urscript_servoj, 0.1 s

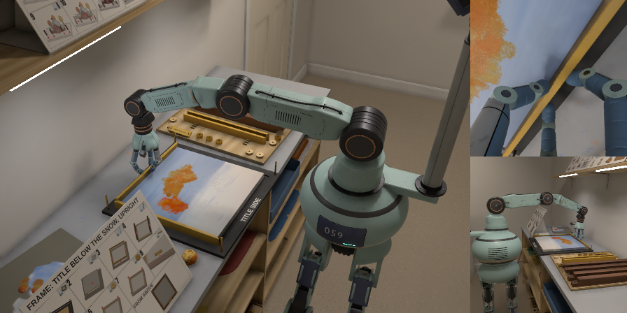R joints 85 76 35 8 73 4, 45 -685 49, 2 8 -100, -4 -100 -8, 29, tips 0 -6 146, 27 15 146, -27 16 146. Torso joints 299. Base. Camera 1201 148 1110, -74 -33 -59, -41 91 1
servoj([1.4829, 1.3327, 0.6150, 0.1403, 1.2657, 0.0747])
rq_move(202)
set_thumb([0.000, -0.006, 0.146])
set_index([0.027, 0.015, 0.146])
set_middle([-0.027, 0.016, 0.146])
set_torso([0.299])
set_base([0.000, 0.000, 0.0000])

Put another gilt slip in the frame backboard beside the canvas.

servoj([1.4838, 1.3456, 0.5938, 0.1406, 1.2802, 0.0751])
rq_move(230)
set_thumb([0.000, 0.000, 0.143])
set_index([0.026, 0.009, 0.145])
set_middle([-0.025, 0.010, 0.144])
